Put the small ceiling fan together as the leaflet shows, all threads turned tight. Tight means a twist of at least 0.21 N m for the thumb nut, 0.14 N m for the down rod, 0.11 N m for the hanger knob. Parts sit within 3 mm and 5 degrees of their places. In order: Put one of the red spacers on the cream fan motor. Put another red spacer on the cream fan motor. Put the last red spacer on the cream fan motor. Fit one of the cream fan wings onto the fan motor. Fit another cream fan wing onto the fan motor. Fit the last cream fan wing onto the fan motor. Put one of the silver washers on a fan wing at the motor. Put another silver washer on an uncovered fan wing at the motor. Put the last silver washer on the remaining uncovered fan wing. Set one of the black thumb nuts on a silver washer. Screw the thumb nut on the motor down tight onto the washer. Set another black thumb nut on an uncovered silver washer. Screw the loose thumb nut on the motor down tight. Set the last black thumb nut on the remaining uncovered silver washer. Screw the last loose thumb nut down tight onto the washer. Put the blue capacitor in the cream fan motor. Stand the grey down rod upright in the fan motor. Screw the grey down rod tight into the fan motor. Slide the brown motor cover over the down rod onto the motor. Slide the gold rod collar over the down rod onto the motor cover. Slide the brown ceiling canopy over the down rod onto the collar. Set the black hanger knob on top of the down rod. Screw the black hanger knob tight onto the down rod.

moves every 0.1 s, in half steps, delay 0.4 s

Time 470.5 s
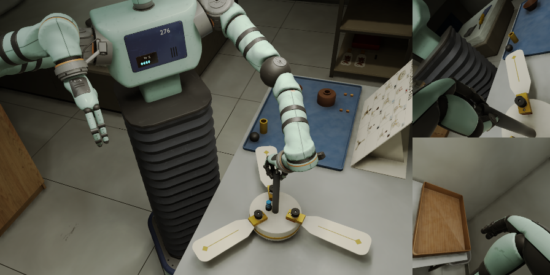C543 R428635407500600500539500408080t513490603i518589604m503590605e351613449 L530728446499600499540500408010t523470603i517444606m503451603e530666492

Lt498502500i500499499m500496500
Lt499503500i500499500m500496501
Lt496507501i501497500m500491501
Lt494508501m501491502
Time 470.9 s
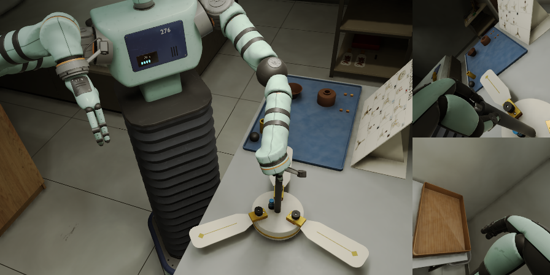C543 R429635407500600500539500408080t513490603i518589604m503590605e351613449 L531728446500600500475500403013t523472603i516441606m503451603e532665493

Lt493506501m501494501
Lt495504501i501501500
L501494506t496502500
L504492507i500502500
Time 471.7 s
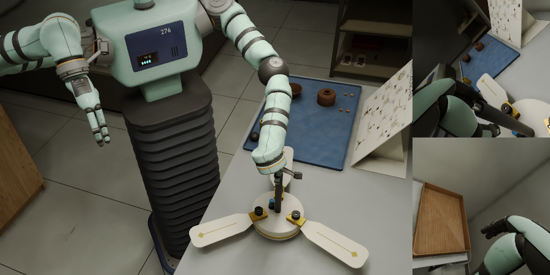C543 R429635407500600500539500408080t513490603i518589604m503590605e351613449 L531728446500600500474500403030t514481605i518438606m503440605e533665493

L499498504500498500500t500496500i500504500m500504500
L501496504500502500500i500504500m500505500
L501496504500504500500t500498499i500501500m500501500
Lt501486496i500507498m500505499
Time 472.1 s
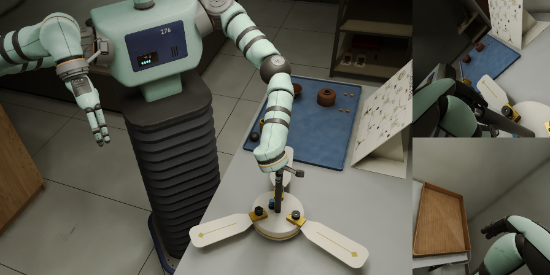C543 R429635407500600500539500408080t513490603i518589604m503590605e351613449 L532728447500600500475500403023t513478604i518443605m503443605e533665493

Lt502475491i499514495m500507497
Lt503471487i499517493m500509495
Lt503474489i499515494m501509496
Lt502476491i500515495
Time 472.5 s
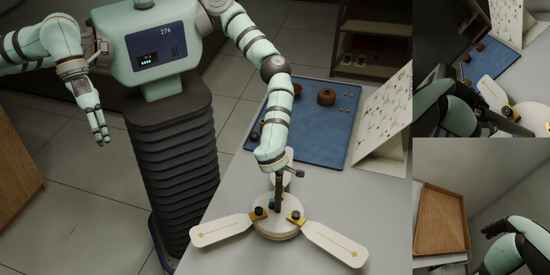C543 R429635407500600500539500408080t513490603i518589604m503590605e351613449 L532728447500600500474500404018t513476604i518445605m503447605e533665494

L499498504t502481493i500512496m501507497
L501500504
L501502504500504500500t502479492i498513496
L501504504500512500500t502476490i498515495m500508497e498500498
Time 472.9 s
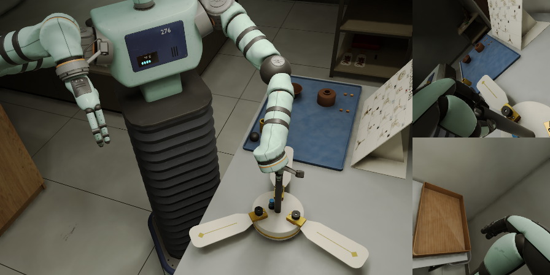C543 R429636407500600500539500408080t513490603i518589604m503590605e351613449 L532728447500600500474500404014t513473604i518446605m503448605e533665493

L501504504500528500500t502474489i499517494m500509497e507492505
L501502504500544500500t503473488i499518493m501509496
L501502504500552500500t502473488m501509496e514502509
L503504503500554500500t500473488
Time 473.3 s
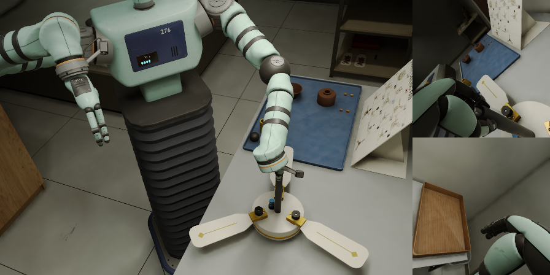C543 R428635407500600500539500408080t513490603i518589604m503590605e351613449 L532728447500600500471500404014t513474604i518446605m503448605e533664493

L503502503500538502500
Lt496474488i501519493m501507497
hold
Lt493475489
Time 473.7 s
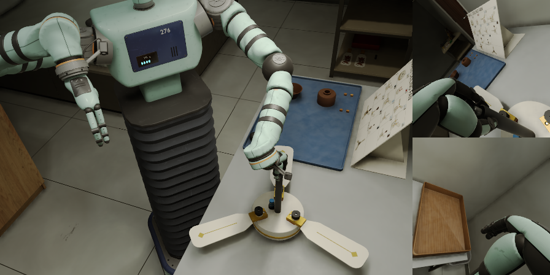C543 R428635407500600500539500408080t513490603i518589604m503590605e351613449 L532728447501600500442500419013t518473604i516445605m503450604e537664495

L504502501500502500500
L505502503498510500500t492476489i498518493m501506497
L505504503498518500500t491477490i498517494
L504504501500514500500
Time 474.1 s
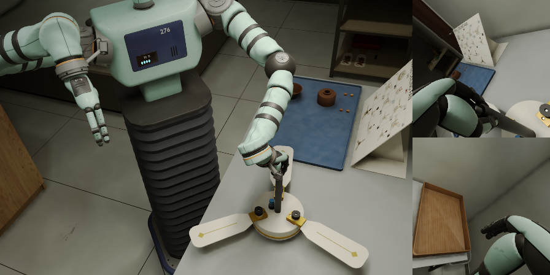C543 R428635407500600500539500408080t513490603i518589604m503590605e351613449 L532728447500600500433500426012t519472604i519445605m503450604e538664496

hold
Lt489478490m501505498
hold
Lt490481492i499515494m501504498
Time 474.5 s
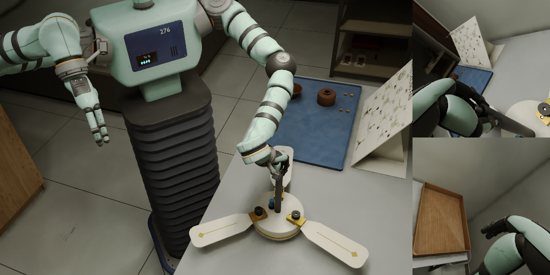C543 R428635407500600500539500408080t513490603i518589604m503590605e351613449 L532728447500600500428500431011t520472604i518445605m503451604e539665497

L505502503500494498500t495492497i500506498m501502499
L505500503500482498500t500501500i500499500m500499500
L504500501498478500500t500501500
L502498502498480500500t500501500i500498500m500498500
L503494503500486500500t500502500i500498500m500498500
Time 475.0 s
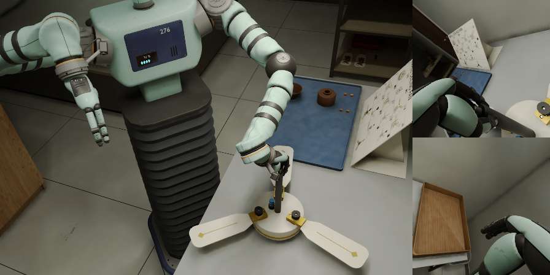C543 R428635407500600500539500408080t513490603i518589604m503590605e351613449 L532728447500600500429501430012t519472604i518445605m502451604e538665497

L503494503500490500500t500504500i500495500m500495500
L501494504500494500500t497509500i500494500m500490500
Lt495508500i500497500m501490500
Lt495505500m501494501
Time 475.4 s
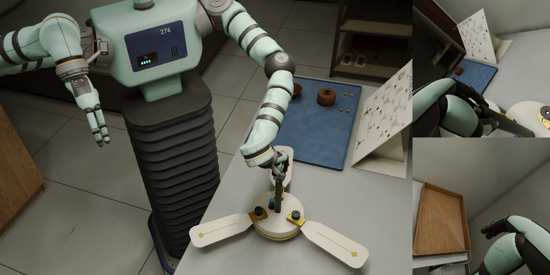C543 R429635407500600500539500408080t513490603i518589604m503590605e351613449 L532728447500600500440500420017t519475604i518443605m502448604e537663495

hold
Lt497498501i500501500m501500501
L500498502498498500500t498492500i500507500m501506500
L500498502498496500500t499489500i500511500m500512500
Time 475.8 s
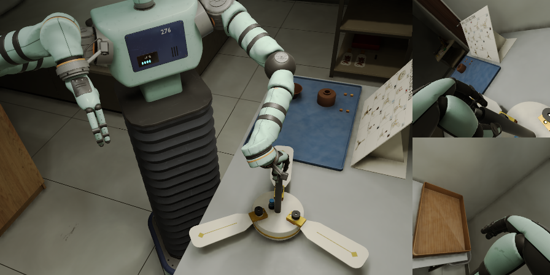C543 R429635407500600500539500408080t513490603i518589604m503590605e351613449 L532727447500600500442500419032t515483604i518438605m503438604e537663495

L501498504500498500500t500495499i499504499m500502499
L501496504500502500500t500501500i500501500m500501500
Lm500503500
L500498502500502500500t501492499i500506499m500504500
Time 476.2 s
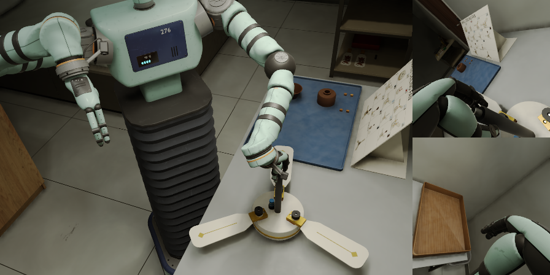C543 R429635407500600500539500408080t513490603i518589604m503590605e351613449 L532728447500600500443500418021t513477604i518444605m503443605e537663495

Lt502481494i499513496m500507498
Lt503472488i499519492m501509496
Li499518493
Lt503474489i499519493m501509496
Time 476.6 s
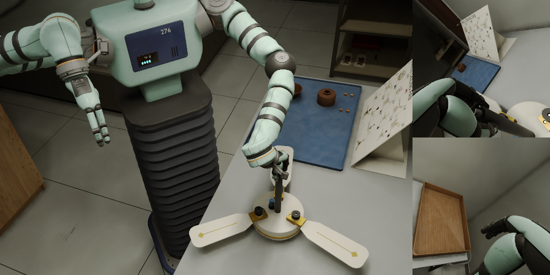C543 R429635407500600500539500408080t513490603i518589604m503590605e351613449 L533728447500600500442500418018t513477604i518445605m503447605e537663495

L501498504
L501500504
L501502504500506500500m500509496
L501504504500512500500
L501504504500526500500
L500502502500544500500
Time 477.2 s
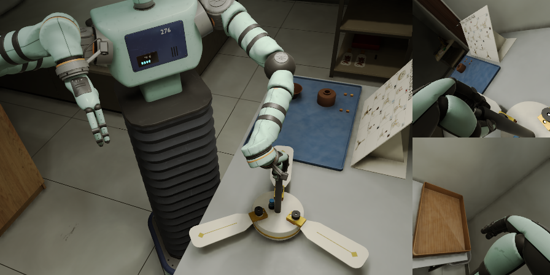C543 R428635407500600500539500408080t513490603i518589604m503590605e351613449 L532728447500600500442500418014t513474604i520447605m504448605e537663495

L502504502500554502500
L503504503500554502500
L502502502500538500500
Lt495475489i497519492m501505498
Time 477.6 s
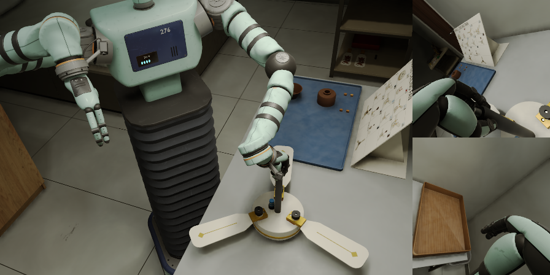C543 R428635407500600500539500408080t513490603i518589604m503590605e351613449 L532728447501600500427500432013t516473604i520447605m503448604e539665497

hold
L502502500500502500500t493476490
hold
L501502504500510500500
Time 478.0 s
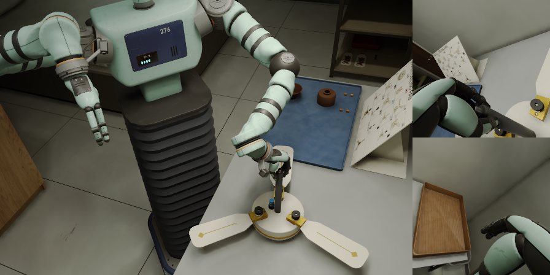C543 R428635407500600500539500408080t513490603i518589604m503590605e351613449 L532728447500600500412500453012t520473604i518447605m503450604e542668501

L501502504500518500500t494476489m501507497
L501502504500514500500
Lt492476489
hold
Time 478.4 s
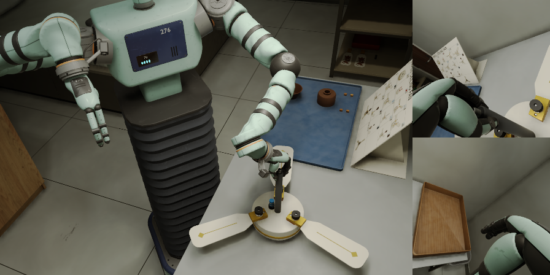C543 R429635407500600500539500408080t513490603i518589604m503590605e351613449 L532728447500600500410500456013t518473604i515447605m503449604e542668501

Lt491475489i502520491
Lt492479491i502518493m501506498
L501502504498492500500t496491497i501508498m500503499
L501502504498482500500t500501500i498499500m500499500
L501502504500478502500t500501500i497498500
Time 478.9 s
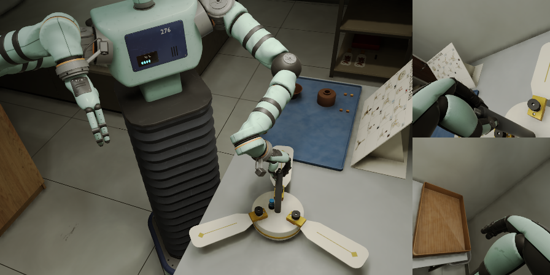C543 R428635407500600500539500408080t513490603i518589604m503590605e351613449 L532728447501600500408501461013t518473604i515447605m503449604e543669502

L500502502500480502500t500501500i498498500m500498500
L498500502500486500500t500501500i499498500m500497500
L499496504500492500500t500504500i499496500m500495500
L501488504t497511500i501489500m500488500
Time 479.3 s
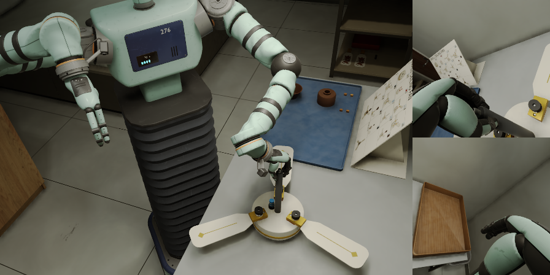C543 R428635407500600500539500408080t513490603i518589604m503590605e351613449 L533728447500600500412500453015t518475604i516446605m503448604e542667501

L500478502t496511501i502490500
L498468502i502494500
L501462504t497503500i502499500m500497501
L501450504t498501500
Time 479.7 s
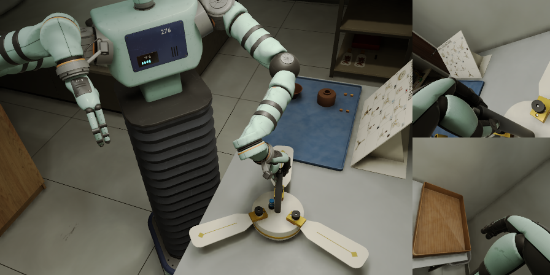C543 R429635407500600500539500408080t513490603i518589604m503590605e351613449 L532728447500600500417500445022t518478604i515442605m503444605e541666500

L500438502
L500454502
hold
hold
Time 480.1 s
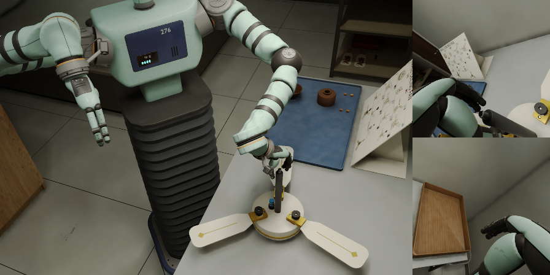C543 R429635407500600500539500408080t513490603i518589604m503590605e351613449 L533721447500600500417500445040t514487605i517434605m503434605e543659499

hold
L500496502
hold
Lt500503501i500495500m500499500
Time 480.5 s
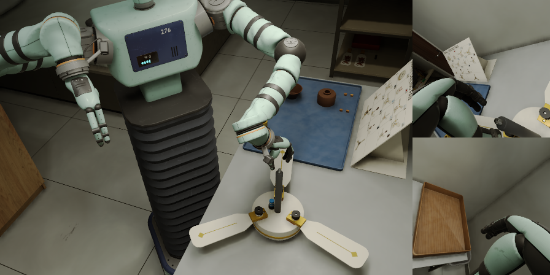C543 R429635407500600500539500408080t513490603i518589604m503590605e351613449 L532714447500600500417500445040t513487605i518434605m503434606e544654498

Lt499516500i500481497m500488499
Lt499529495i500470493m500472494
Lt500538486i500465487m500464489
Lt499529486i500475488m501468487
Lt498518488i500483490
Lt501507493m500490494
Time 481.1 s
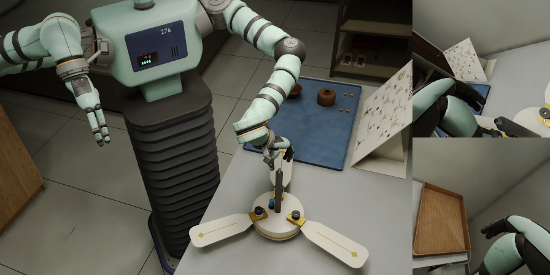C543 R429635407500600500539500408080t513490603i518589604m503590605e351613449 L532714447500600500417500445057t512495605i518424605m503428605e544654498

Lt501503496m500496497
L501496504t502499500i500502501m500501501
L505486515497492497500t500493506i500508506m500508506
L511472532495484495500t500488509i500512509m500512509
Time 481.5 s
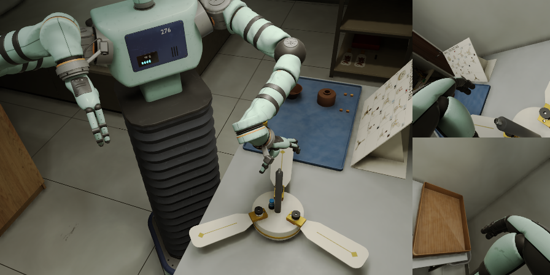C543 R429635407500600500539500408080t513490603i518589604m503590605e351613449 L532714447500600500417500445080t511530592i518392591m504392593e544654498

L521470557492478494500t500489508i500511508m500512508e534444525
L530476579490474492500i500505504m500505504
L541484597490470490500i500505503m500504503
L548490612491466490500t500497502i500503502
